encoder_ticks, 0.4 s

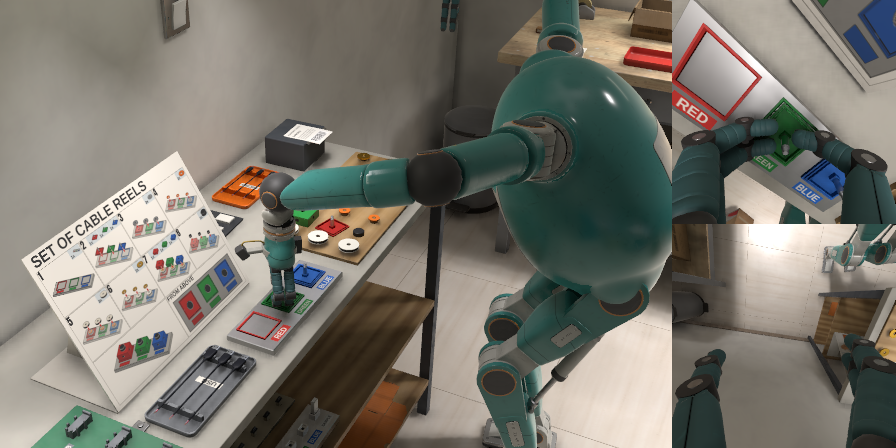R joints -60 99 115 97 110 -115 -75, 334 -508 275, 0 0 -100, 0 100 0, 126, tips 0 -75 146, 12 74 147, -12 74 147. L joints 118 96 -106 90 -75 69 -47, 512 475 24, 3 0 -100, 47 -88 1, 14, tips 0 16 130, 12 -14 130, -12 -15 131. Torso joints 375. Base. Camera 58 1808 1058, 21 -82 -53, -97 -25 0
1361,3171,3354,3152,3300,738,1190,126,0,-75,146,12,74,147,-12,74,147,3386,3135,839,3073,1195,2830,1515,14,0,16,130,12,-14,130,-12,-15,131,375,0,0,2048

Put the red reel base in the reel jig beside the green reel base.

1361,3170,3354,3153,3300,738,1190,126,0,-75,146,12,74,147,-12,74,147,3401,3142,850,3083,1193,2854,1525,15,0,17,130,12,-15,130,-12,-16,130,375,0,0,2048
